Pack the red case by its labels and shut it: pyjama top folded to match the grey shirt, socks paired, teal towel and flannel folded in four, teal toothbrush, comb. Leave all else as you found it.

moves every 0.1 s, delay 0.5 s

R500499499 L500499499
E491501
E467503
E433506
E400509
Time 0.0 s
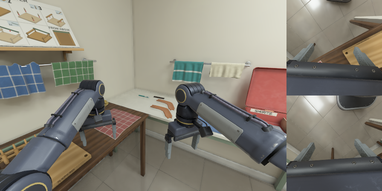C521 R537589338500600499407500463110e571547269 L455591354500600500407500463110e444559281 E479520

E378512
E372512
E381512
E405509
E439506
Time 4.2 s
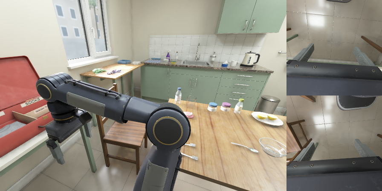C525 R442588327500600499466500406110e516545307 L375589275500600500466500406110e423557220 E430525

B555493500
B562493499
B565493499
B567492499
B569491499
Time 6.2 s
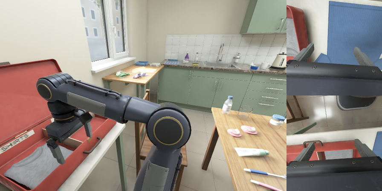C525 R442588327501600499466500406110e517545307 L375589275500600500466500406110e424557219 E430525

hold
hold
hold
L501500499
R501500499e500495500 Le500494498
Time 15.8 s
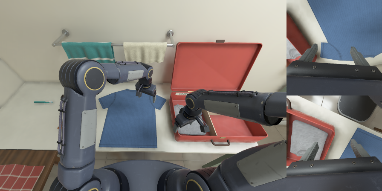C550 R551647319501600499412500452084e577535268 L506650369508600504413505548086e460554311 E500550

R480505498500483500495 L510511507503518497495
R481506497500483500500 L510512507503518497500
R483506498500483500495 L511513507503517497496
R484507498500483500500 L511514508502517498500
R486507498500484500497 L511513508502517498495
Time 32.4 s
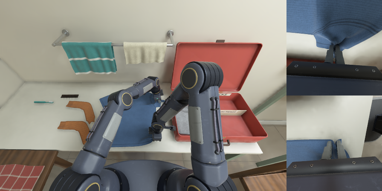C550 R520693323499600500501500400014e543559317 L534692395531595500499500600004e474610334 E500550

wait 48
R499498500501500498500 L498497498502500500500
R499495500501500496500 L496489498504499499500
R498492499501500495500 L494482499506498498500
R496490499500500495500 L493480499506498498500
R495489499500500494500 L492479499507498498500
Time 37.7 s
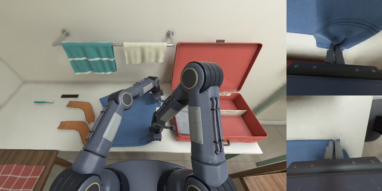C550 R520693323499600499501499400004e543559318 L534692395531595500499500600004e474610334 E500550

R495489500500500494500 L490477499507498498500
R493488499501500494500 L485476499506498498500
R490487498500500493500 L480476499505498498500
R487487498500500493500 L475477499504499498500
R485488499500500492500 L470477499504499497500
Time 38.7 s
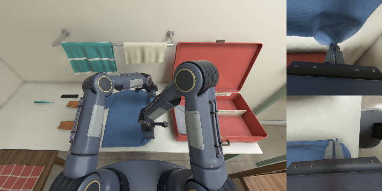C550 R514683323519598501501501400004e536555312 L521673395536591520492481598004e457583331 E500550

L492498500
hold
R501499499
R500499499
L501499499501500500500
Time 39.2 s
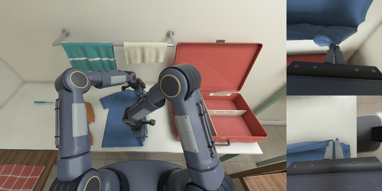C550 R504679322533595501501500400004e526557310 L502665394541588524489478597004e438575326 E500550

hold
hold
hold
hold
hold
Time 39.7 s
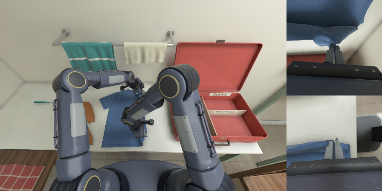C550 R504678322533594500501500400004e525557310 L501665395541588524489478597004e436575326 E500550

R500500499 L498500499
R496500498501500498500 L490501499
R491501498501500496500 L482502499499500499500
R488502498500500494500 L475504499498501498500
R487503498500500493500 L470507500497501498500
R486505497500500493500 L468510500497502498500
R486506496500500492500 L469512499497502497500
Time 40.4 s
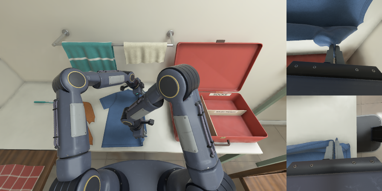C550 R504679322533594500501500400004e525557310 L501665395541588525489478597004e436574326 E500550

R486508497500500492500 L469517499496502497500
R487510497500500492500 L472520499495503496500
R491511497500500492500 L478522499494503497500
R494510498500500493500 L484521499494503498500
R496509498500500494500 L489520499495503499500
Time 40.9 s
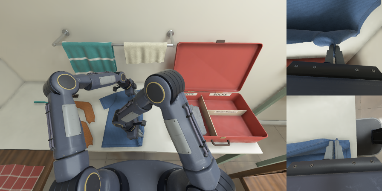C550 R497680321543590501501501400004e515562309 L487669395544588520490482598004e425579325 E500550

R498508498500500495500 L492519500495503499500
R499507498500500496500 L496517500496503499500
R500506499500500497500 L498514499497502500500
R501503499500500498500 L499507499
hold
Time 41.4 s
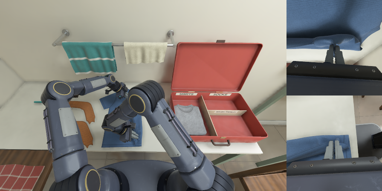C550 R491685320556583501501500400004e503573308 L474680394550586509495492600004e416591326 E500550

L501499499500500500500
L501499499
hold
hold
hold
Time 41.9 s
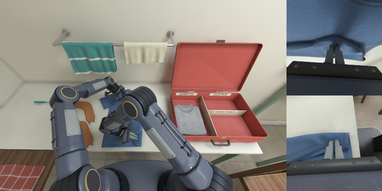C550 R490689320562579501501500400005e498579308 L471688394551586502499499600004e417600328 E500550

L501499500
R502500498 L502499501
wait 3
R503500497 L503500499
R505501495 L505501499
R507502494 L506502498499501500500
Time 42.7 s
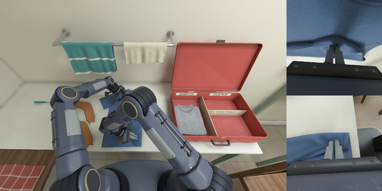C550 R490689320562579501501500400005e498579308 L471688395551586501499499600004e417600329 E500550

R507502494 L505502498
L504501499
hold
hold
hold
R502500497500501500518 L501499500500500500518
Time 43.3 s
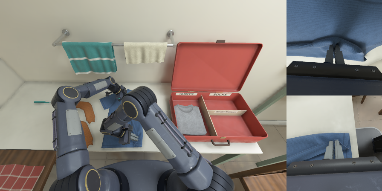C550 R492690319562579501501500400005e498578308 L473689394551586500499500600004e419601329 E500550

R502500495500501500540 L501498500501500500540
R502500493
R501500493499500500500
hold
hold
hold
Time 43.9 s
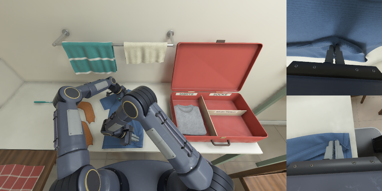C550 R493690318562579501501501400005e498578307 L474689394552586500499500600004e419602329 E500550

hold
hold
hold
hold
hold
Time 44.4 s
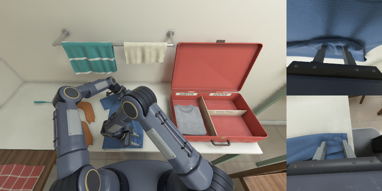C550 R493690316562579500501500400044e498577307 L474689395552586501499500600044e419601329 E500550

L501500498
hold
L500499499
hold
R500498499 L500497499
R495493499500500502500 L495490498501499502500
R489486499500500504500 L489483498501498503500
R486481499501500505500 L484478498501497504500
R485480499501501506500 L481478497501495505503
R485480499502504507500 L478478495501491506500
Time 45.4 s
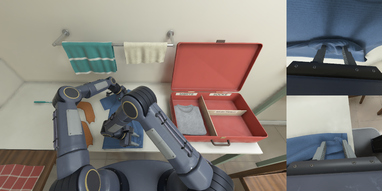C550 R493690316562579500501500400044e498577307 L474689394552586501499500600044e419601329 E500550

R485481500503507509503 L476480494500487506500
R485482500504509510500 L475481493500484506500
R487483500505510510504 L475482491499484506500
R488484501505510510500 L476484490499484506500
R490486501504509510500 L477487490499485506500
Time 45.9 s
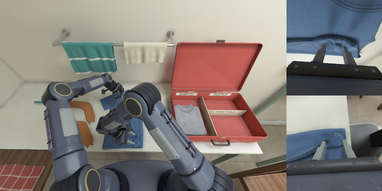C550 R486682316555584500499501400045e501572305 L466680393545589505493497600044e416592326 E500550

R493489501504509510500 L479490490500486506500
R495493501503508508500 L482493490500487505503
R497495501503507507500 L484495490499488505500
R499497500503505506500 L487497491499491504500
R500497500502503504500 L493498494
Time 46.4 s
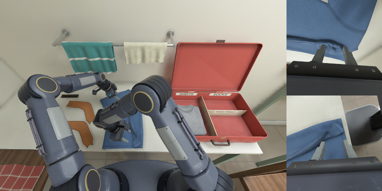C550 R478673317539592499482507402049e507562303 L452671389532593516465496593047e413575317 E500550

L498499497500499501500
hold
R501500499
hold
hold
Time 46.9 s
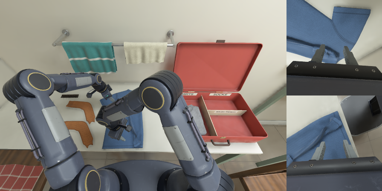C550 R476670317526596501468509406049e513557302 L443668385520596521447493584050e415565312 E500550

hold
R503499499500504501500 L507499501500502500500
R505500500501507502500 L513500503499505500500
R507500500501509503500 L517500504499507500500
R507501500501510503500 L519501504499507500500
R508501500502512503500 L520502504499508500500
R508502501502513504500 L520503505499509500497
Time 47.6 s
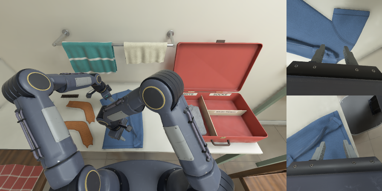C550 R476670317526597501468509406049e513556302 L443668385520596521446493584050e416565311 E500550

R509503500502514504500 L521505505498510500500
R509504501502515505500 L522506506498511500500
R509506501502516505500 L520508506499511500500
R509507501502516505500 L519509505499511500497
R508508501502516505500 L518510504498511500500
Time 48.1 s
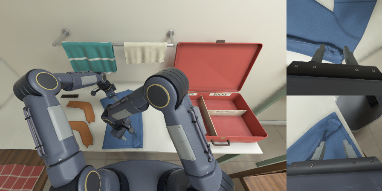C550 R479670318521598499452509413049e516554302 L451669387522596516457495590050e419568315 E500550

R507509500502516505500 L517511504498511500500
R507510501502516504500 L515512504499511500500
R506510501502515504500 L514512503499510500500
R506511500502514505500 L511513503499508500500
R506512501502513504500 L510515502500506500500
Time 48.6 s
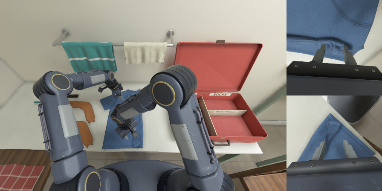C550 R483673319512599497428507431049e520552301 L462673391525596508476498597047e423576323 E500550

R505515501501509503500 L508517502501503500500
R504519500500506501500 L506518501501501500500
R504522500500504500500 L505517501501501500500
R503522500 L504515500
R502513500 L502508500
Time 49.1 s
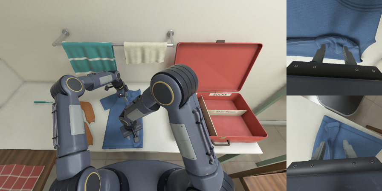C550 R486679320503600499411502454049e520553302 L469680393526597500495501600047e428586329 E500550

L501503499500501500497
R500500499 L500499499500501500509
hold
R501499499500501500500
hold
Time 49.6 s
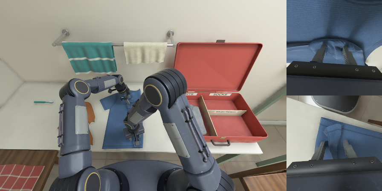C550 R488690320501600499406500465049e515559305 L472690394526597500498500600047e431593331 E500550

hold
hold
hold
R500501500501499501460 L501500499500499501490
R500501500501499501460 L500500499500499501490
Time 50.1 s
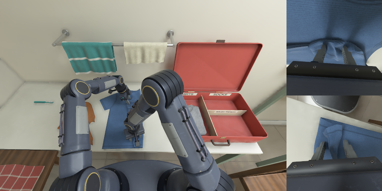C550 R488691320501600499406500465049e514560306 L472690394526596500499500600045e431594332 E500550

R501501499500500501460 L500500499501500501490
R501500499 L500499499501500500490
R501499499500500500460 L501499499500500500490
R500499499500500500490 L501499499500500500490
R500500499500500500492 L501500499500500500490
R501500499500500500495 L501499499500500500490
L501499499500500500492
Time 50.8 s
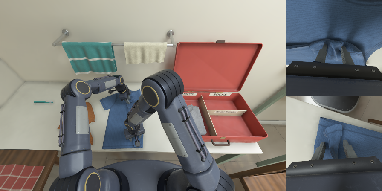C550 R488691321500600500406500465045e514560306 L472691394525597501499500600036e431593332 E500550

L501499499500500500493
hold
hold
hold
hold
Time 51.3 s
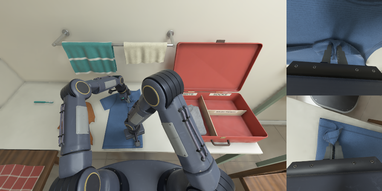C550 R488691320500600500406499465004e514560306 L472691394526597501498500600015e431593332 E500550

R501496499500501500500 L501492499501500500500
R502492500500503500500 L503485499503500500500
R503488499501504500500 L506478499504500500500
R504487499501505500500 L508476499505499500500
R505486500500506500500 L510474499505499500500
R507486500500506500500 L512474499505499500500
R508486499500507500500 L515474499505499501500
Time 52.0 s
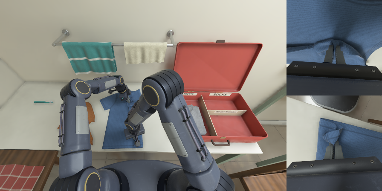C550 R488691320500600500406500465003e514559306 L472690394526597501498500600007e431592331 E500550

R509487499500507500500 L518475499505499501500
R510487499500507500500 L521477499505499502500
R512488499500507500500 L524479500505499502500
R513489499500507500500 L526481499505499502500
R512491500500507500500 L525483499504499502500
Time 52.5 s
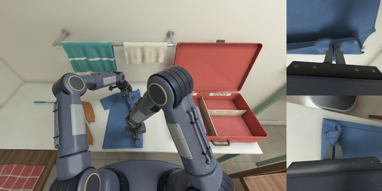C550 R490684321500600500403500474003e518554303 L476677394526596509497491600007e431581328 E500550

R511493499500505500500 L522487499503499502500
R509495499500504500500 L518490499503499502500
R505497499 L511494499
R502498499 L504498499
hold
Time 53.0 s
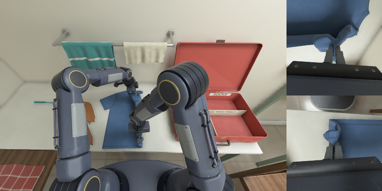C550 R496678321500600501401500487003e524549299 L488666394522596519496482598007e439572324 E500550

hold
hold
hold
hold
R501500499 L501499499
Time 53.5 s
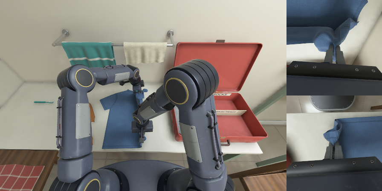C550 R499675321500600500400500494003e527547298 L495661394519595523495478597007e445569324 E500550

R504500499500501500500 L505499499
R508501499500502501500 L510500499
R511502499500502502500 L515502499499500501500
R512503499500503502500 L516503499
R513504499500503502500 L517504499499500502500
R513505499500503503500 L517505499
R513507500500502503500 L517508499499500502500
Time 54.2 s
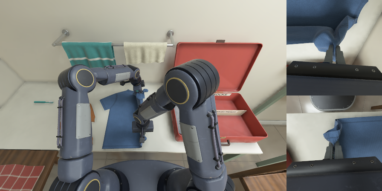C550 R501676321500600500400500494003e527547298 L497662394520595523495478597007e446569324 E500550

R513509500500501503500 L516511499499500502500
R512510499500500503500 L515513499499500502500
R510510498 L513514499499500501500
R508510499500500502500 L510513499499500501500
R506508499 L507511499499500501500
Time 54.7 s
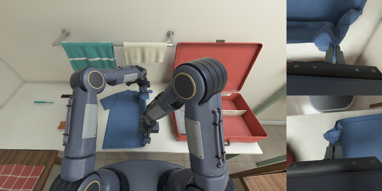C550 R507678321495600500400495499003e532547301 L505664394517596521496480598007e453572326 E500550

R503504499500500501500 L504506499
hold
hold
L499498499500500500500
hold
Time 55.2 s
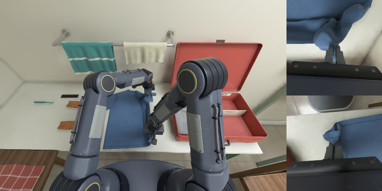C550 R513684321490600500400490500003e537550306 L512672394514597518496482598007e461578328 E500550

L500499500
hold
hold
hold
L499499499
hold
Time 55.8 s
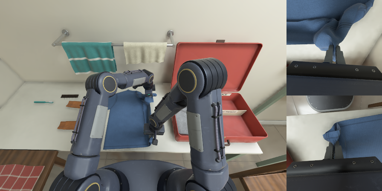C550 R513684321490599500401490499003e537551308 L513673394514597518496483598007e462579329 E500550

R499500499
hold
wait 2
R502500499 L504500499
R503501499 L510501500499500499500
R504501500 L514502501
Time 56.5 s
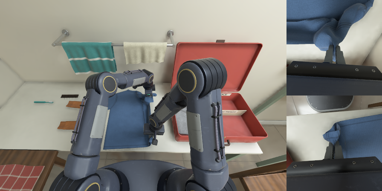C550 R513685321490599500401490500003e537551308 L513673394514597518496483598007e462580329 E500550

R504502500 L516503501499500499500
R505502499 L518503500499501499500
R505502499 L518503500498501499500
R504501499 L515502501499500499500
R503501499 L511502500499500499500
R502501499500499500500 L506501499
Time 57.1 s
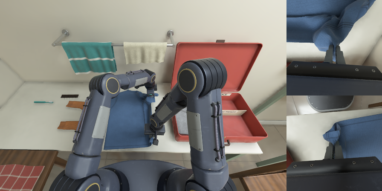C550 R514685321490599500401490499003e538551308 L517674395515598516496484599007e464582329 E500550

L502499499500500499500
hold
hold
hold
hold
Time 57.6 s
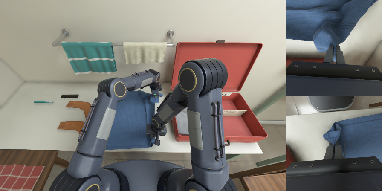C550 R516686321490599500401490499003e539552309 L525675396517598514497487599007e470588330 E500550

R499499499
R498497499500500498500 L496494500501500499500
R497496499500500496500 L492489500502500497500
R496495499500500493500 L488487499503500496500
R495495499500500492500 L486488499503499495500
R494496499501499491500 L483489499502499495500
R494497499501499490500 L480492499502500494500e470492500
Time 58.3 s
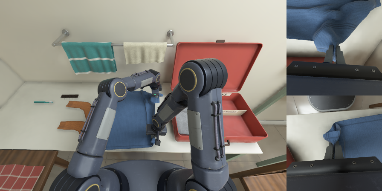C550 R516686321490600500401490499003e539552309 L525675396517598514497487599007e470588330 E500550

R493497499500499489500 L475497499501500493500e464497501
R491498499500499488500 L470502500500500492500
R491499499500499488500e471508490 L467506500499500491500
R491500499500499487500e472510491 L466509499499501490500
R491501499500499487500 L470512499497502492500
